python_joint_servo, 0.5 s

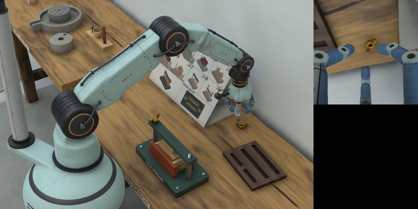R joints 29 52 72 2 46 -50, 560 -314 902, 8 -6 -100, 94 34 5, 46, tips 0 -30 147, 27 16 147, -27 15 146. Torso joints 314. Base. Camera -746 -792 2060, 64 43 -63, 55 -84 -1
arm.servo_j([0.499, 0.912, 1.256, 0.037, 0.808, -0.865])
arm.gripper.move(0.046)
arm.move_thumb(0.000, -0.030, 0.147)
arm.move_index(0.027, 0.016, 0.147)
arm.move_middle(-0.027, 0.015, 0.146)
torso.move(0.314)
base.move(0.000, 0.000, 0.000)

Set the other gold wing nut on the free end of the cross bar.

arm.servo_j([0.490, 1.169, 0.848, 0.028, 1.062, -0.907])
arm.move_thumb(0.000, -0.031, 0.147)
arm.move_middle(-0.027, 0.016, 0.147)
